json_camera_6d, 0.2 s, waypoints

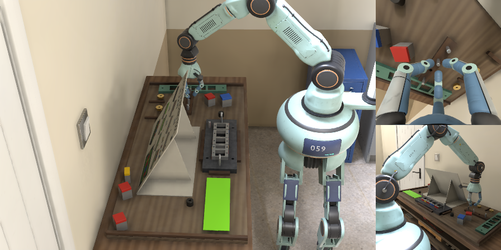R 9 -135 2111, 3 83 56, -100 1 3, 20, tips 0 -18 146, 16 9 146, -16 9 146. Base. Camera 1165, -3 -83 -56
{"arm": {"position": [0.009, -0.135, 2.111], "rotation": [-0.016, 0.559, -0.829, -1.000, 0.014, 0.028], "gripper": 0.020, "thumb": [0.000, -0.018, 0.146], "index": [0.016, 0.009, 0.146], "middle": [-0.016, 0.009, 0.146]}, "base": [0.000, 0.000, 0.000]}

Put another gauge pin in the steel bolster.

{"arm": {"position": [0.004, -0.134, 2.126], "rotation": [-0.077, 0.564, -0.822, -0.997, -0.026, 0.075], "gripper": 0.020, "thumb": [0.000, -0.018, 0.146], "index": [0.016, 0.009, 0.146], "middle": [-0.016, 0.009, 0.146]}, "base": [0.000, 0.000, 0.000]}
